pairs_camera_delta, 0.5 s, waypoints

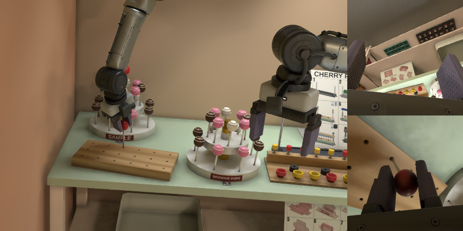R -164 26 1672, 13 76 64, 72 -51 47, 29. L 201 44 972, -8 94 34, -80 -27 54, 94. Base. Camera 724, 8 -94 -34

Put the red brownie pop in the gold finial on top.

R: position x=+18 y=-125 z=-46 rotation rx=-1.0 ry=+11.4 rz=+4.7 grip=-1 | L: position x=-1 y=+0 z=+0 rotation rx=+0.0 ry=+0.0 rz=+0.1 | base forward=+0 left=+0 turn_left=+0.0
